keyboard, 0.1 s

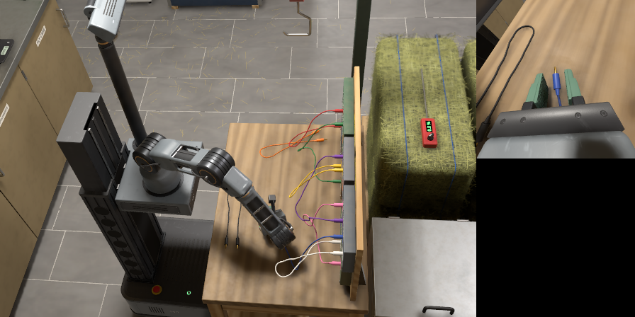R -80 1788 1102, -30 50 81, 94 0 34, 32. Base. Camera 1812, -8 79 60, 99 10 0

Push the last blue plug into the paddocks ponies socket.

> x32
